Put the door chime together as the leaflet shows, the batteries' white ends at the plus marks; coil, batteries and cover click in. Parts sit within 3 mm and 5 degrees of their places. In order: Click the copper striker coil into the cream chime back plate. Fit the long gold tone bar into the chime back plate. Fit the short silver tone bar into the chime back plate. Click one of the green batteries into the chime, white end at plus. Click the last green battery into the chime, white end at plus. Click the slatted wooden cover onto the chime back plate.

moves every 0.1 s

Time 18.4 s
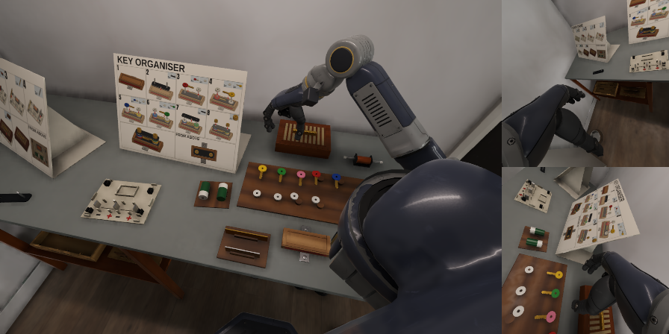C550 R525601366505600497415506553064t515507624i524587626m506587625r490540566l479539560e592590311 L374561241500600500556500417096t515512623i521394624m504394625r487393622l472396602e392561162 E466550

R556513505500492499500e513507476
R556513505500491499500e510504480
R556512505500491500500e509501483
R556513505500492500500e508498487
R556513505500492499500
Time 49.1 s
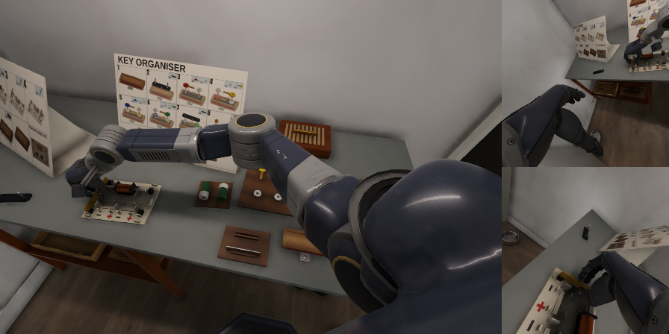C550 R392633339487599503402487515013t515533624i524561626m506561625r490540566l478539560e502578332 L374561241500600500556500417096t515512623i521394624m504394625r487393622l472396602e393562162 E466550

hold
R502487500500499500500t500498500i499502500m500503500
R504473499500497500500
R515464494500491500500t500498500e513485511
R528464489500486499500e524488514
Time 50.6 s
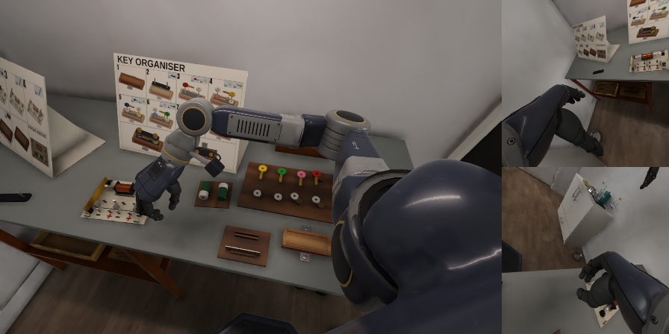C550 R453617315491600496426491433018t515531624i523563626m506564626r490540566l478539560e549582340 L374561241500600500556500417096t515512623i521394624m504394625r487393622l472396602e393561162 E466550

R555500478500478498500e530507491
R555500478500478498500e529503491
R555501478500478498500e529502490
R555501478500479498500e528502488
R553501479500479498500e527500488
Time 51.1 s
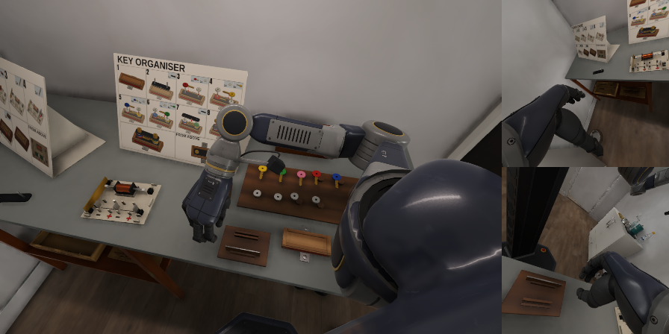C550 R483617303495600495459493409018t515531624i523563626m506564626r490540566l478539560e566584334 L374561241500600500556500417096t515512623i521394624m504394625r487393622l472396602e393561162 E466550

R548503480500480498500
R533509487500484498500
R516515493500489499500
R506511497500494499500
R502504499
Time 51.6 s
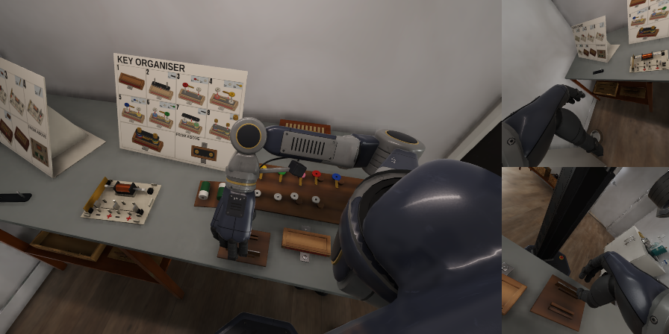C550 R495622298498600495479494402018t515531624i523563626m506564626r490540566l478539560e573586329 L374561241500600500556500417096t515512623i521394624m504394625r487393622l472396602e392561162 E466550

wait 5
R500500500
hold
hold
R501500499
hold
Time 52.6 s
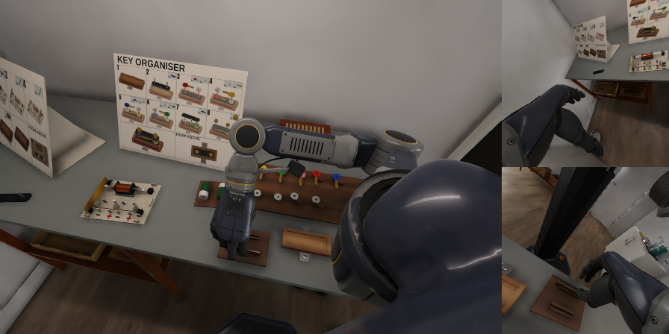C550 R495622298499600495479494402018t515531624i523563626m506564626r490540566l478539560e572586330 L374561241500600500556500417096t515512623i521394624m504394625r487393622l472396602e392561162 E466550

R501504500500499500500
R501512502499498500500
R501519503499498500500
R501521502e500507496
R501519501e501504497
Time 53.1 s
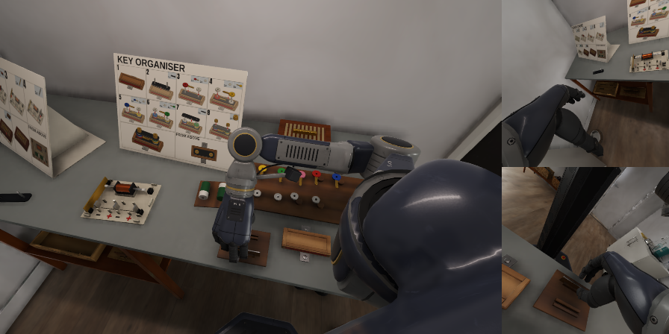C550 R495630299499600493482493402018t515531624i523563626m506564626r490540566l478539560e572589328 L374561241500600500556500417096t515512623i521394624m504394625r487393622l472396602e392561162 E466550

R501515500
R500509499
R501503499
hold
R501500500
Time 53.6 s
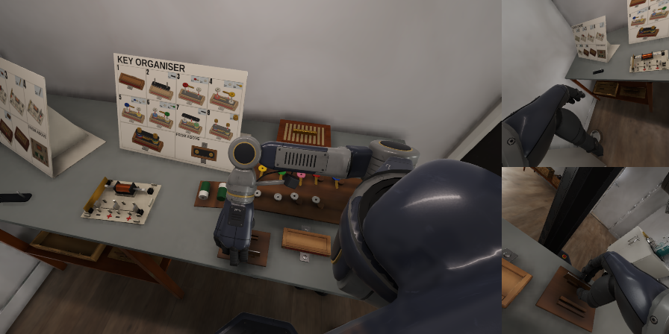C550 R495634299499600494482494402018t515531624i523563626m506564626r490540566l478539560e573591327 L374561241500600500556500417096t515512623i521394624m504394625r487393622l472396602e392561162 E466550

hold
Rt500505500i500494500m500494500
hold
Ri500494499
Rt500504500i500493499m500494499
Rt500504500m500494500
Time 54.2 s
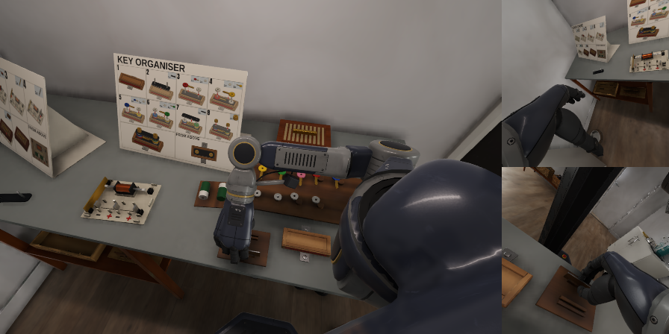C550 R495634299499600494482494402006t515536624i523556625m506557625r490540566l478539560e572591327 L374561241500600500556500417096t515512623i521394624m504394625r487393622l472396602e392561162 E466550

Rt500504500i500496500
Rt500504500i500496500m500501500
Rt500502499i500499499m500498498
Rt501506498i499497499m499496498r500501498l500500499
Rt501510496i498495497m499493497r500500497l501500497
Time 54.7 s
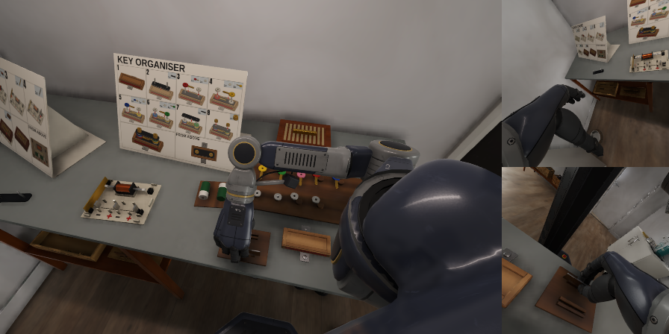C550 R495634299499600494482494402000t515539624i524553625m506555625r490540566l478539560e572591327 L374561241500600500556500417096t515512623i521394624m504394625r487393622l472396602e392561162 E466550

hold
Rt501510497i499494498r500500497l501501497
Rr500500497l501501497
hold
Rr500500497l500500498
hold
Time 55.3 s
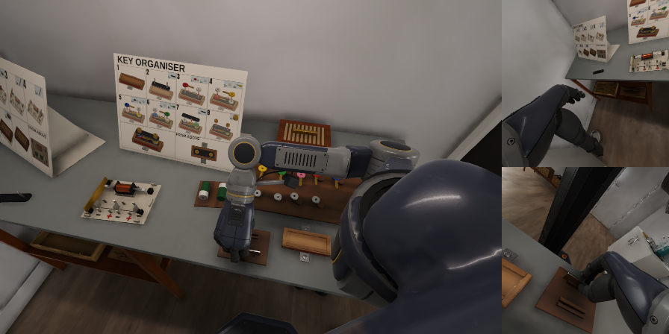C550 R495634299499600494482493402000t515540624i524553625m506554625r490540560l479540554e572591327 L374561241500600500556500417096t515512623i521394624m504394625r487393622l472396602e392561162 E466550

Rr500501497l500500498
hold
R501499499
R501497499r500501498l500501499
R501495500
R501493500
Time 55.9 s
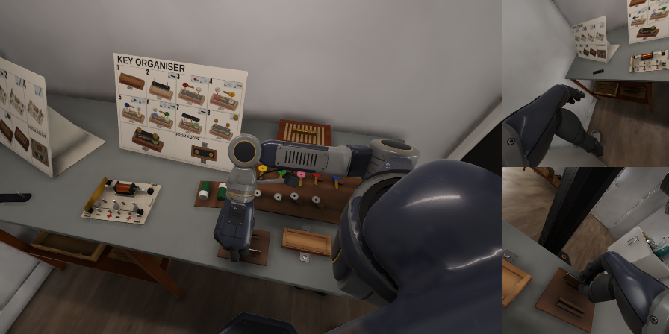C550 R495633299499600494482494402000t515539624i524553625m506553625r490541557l478541552e573591327 L374561241500600500556500417096t515512623i521394624m504394625r487393622l472396602e392561162 E466550

R500493499i498494497m500496498r499501499l500501499
R500493499
R501494500
hold
hold
hold
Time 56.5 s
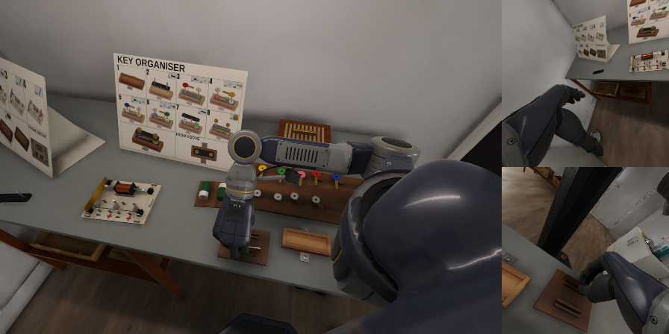C550 R495630299499600494482494402000t515539624i523552625m506553625r490542556l478542551e572590328 L374561241500600500556500417096t515512623i521394624m504394625r487393622l472396602e392561162 E466550

R501489499500501500500
R499477500500504500500
R491468504500510500500e498486508
R482466509500516500500e494484510
R471476515500520500500e488488511
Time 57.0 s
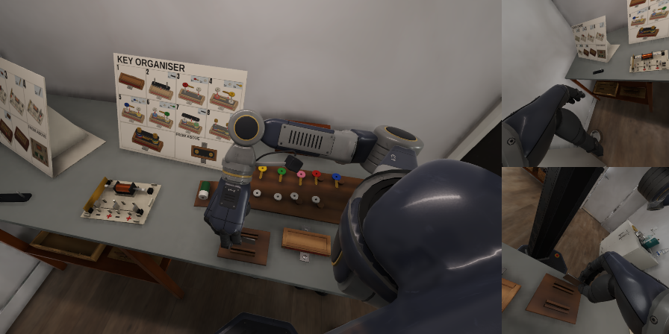C550 R491618301498600494467494406000t515539624i523552625m506553625r490542556l478542551e571584331 L374561241500600500556500417096t515512623i521394624m504394625r487393622l472396602e392561162 E466550

R462488519500523500500e484492511
R458495521500524501500e482497509
R457499522500525501500e481496509
R457500522500525501500
R457500522501525501500
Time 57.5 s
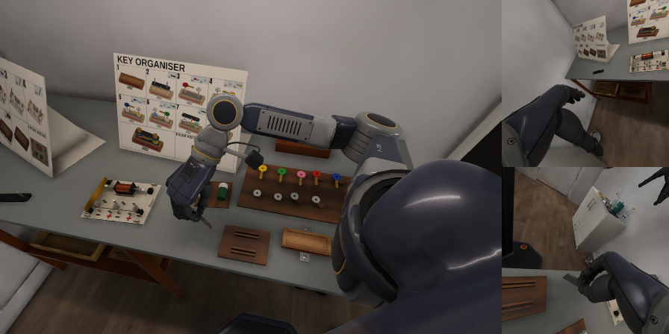C550 R468614313496600495429493430000t515539624i523552625m506553625r490542556l478542551e561581337 L374561241500600500556500417096t515512623i521394624m504394625r487393622l472396602e393561162 E466550

R457500522501525501500
R457500522501524501500e476490509
R457500522501524501500e474487509
R457500522501525500500e471487508
R457500522500525501500e469488506
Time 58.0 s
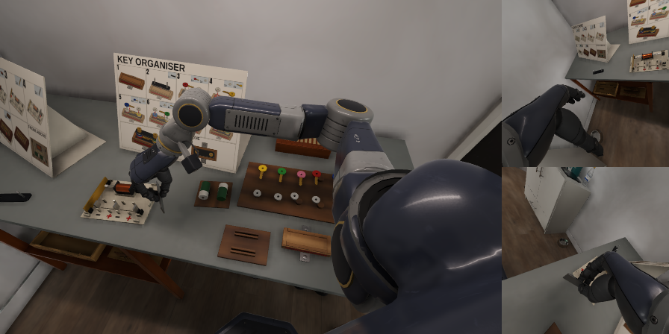C550 R443614326495600498405494470000t515539624i523552625m506553625r490542556l478542551e546575342 L374561241500600500556500417096t515512623i521394624m504394625r487393622l472396602e393561162 E466550

R458502521501525501500
R465512518501523501500
R474521514501520501500
R487524508501514501500
R496521503501508501500
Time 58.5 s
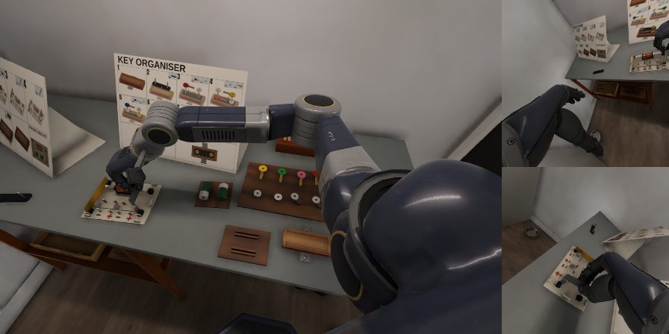C550 R426622334493600500401493508000t515539624i523552625m506553625r490542556l478542551e533575342 L374561241500600500556500417096t515512623i521394624m504394625r487393622l472396602e393562162 E466550

R501513500
hold
R502501500
Re499496501
hold
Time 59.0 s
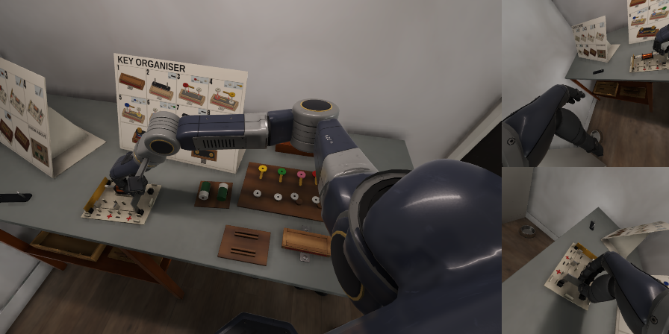C550 R426625334493600501401493511000t515539624i523552625m506553625r490542556l478542551e533576342 L374561241500600500556500417096t515512623i521394624m504394625r487393622l472396602e393561162 E466550

hold
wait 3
R502499500
hold
Rt500510496i499495498m500496499r500501500
hold
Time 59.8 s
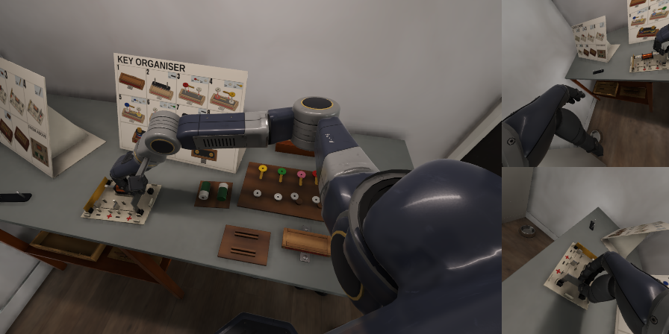C550 R426625335493600501401493511000t515540624i523552625m506553625r490542556l478542551e533575342 L374561241500600500556500417096t515512623i521394624m504394625r487393622l472396602e393561162 E466550

hold
R502504499500502501500
R503508499499503502500
R503509499
R502508500
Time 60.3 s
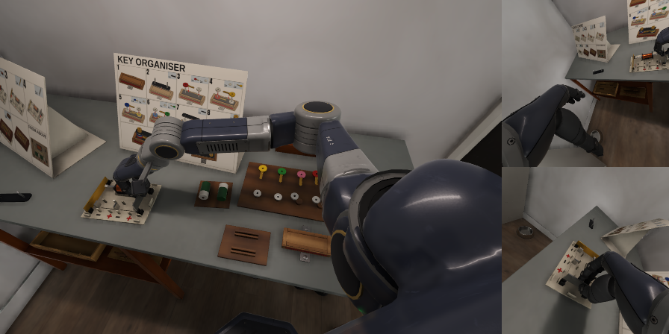C550 R426628334491600500401491513000t514540624i523552625m507553626r490543556l478542551e534578342 L374561241500600500556500417096t515512623i521394624m504394625r487393622l472396602e393561162 E466550

R501505500
hold
hold
hold
R501501499502501501500
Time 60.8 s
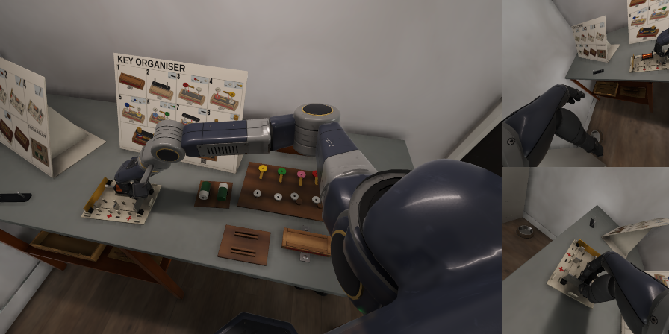C550 R426630334491600501401491514000t514540624i523552625m507553626r490543556l478542551e534579341 L374561241500600500556500417096t515512623i521394624m504394625r487393622l472396602e393561162 E466550

R501502499503502501500
R501503500
R501504500
R501504500
R501504499
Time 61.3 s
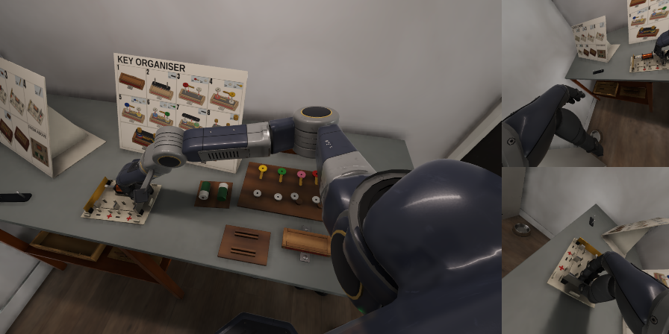C550 R426632334491600503402490515000t514540624i523552625m507553626r490543556l478542551e534580341 L374561241500600500556500417096t515512623i521394624m504394625r487393622l472396602e393561162 E466550

R501504499
R501504499
R501503499
hold
Rt502509497m499495497
hold
Rt502507498i499496499m500496498
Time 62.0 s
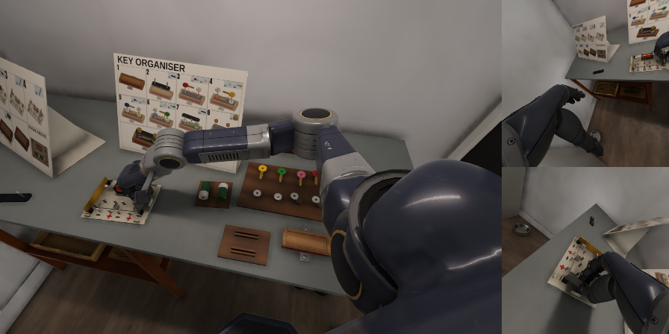C550 R426633335490599503402490515000t514540624i523552625m506553625r490543556l478542551e534581341 L374561241500600500556500417096t515512623i521394624m504394625r487393622l472396602e393561162 E466550

Rt501502500i500499500m500499500
Rt500499500i500501500m500501501
Rt500498500i500502500m500503501
Rt500497500i500504500m500504500
Rt500496500i500505500m500505500
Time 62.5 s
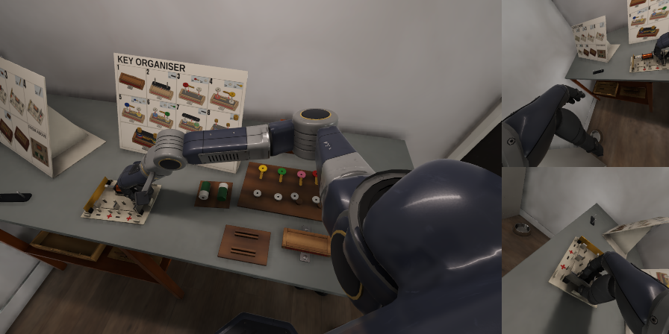C550 R426634334491600503402490515004t514537624i523555625m506556626r490543556l478542551e534581341 L374561241500600500556500417096t515512623i521394624m504394625r487393622l472396602e393561162 E466550

Rt501496500i500505500m500506499r500500503l501498502
Ri500504500r500499504l501497503
Rm500502499r500498507l500499504
Rl500499503
Ri500501500r500500503
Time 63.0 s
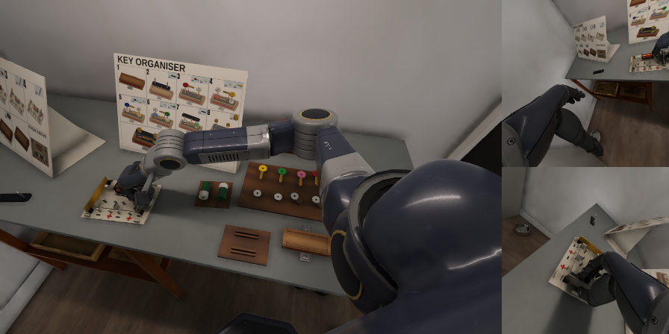C550 R426634334491600503402490515012t515533624i523560625m506561625r490541563l478539556e534581341 L374561241500600500556500417096t515512623i521394624m504394625r487393622l472396602e393561162 E466550

Rr500500502l501500502
Rr500500502l501500502
hold
Rr500500502l500500502
R502498500r500499501
Rl500500502
R501498499
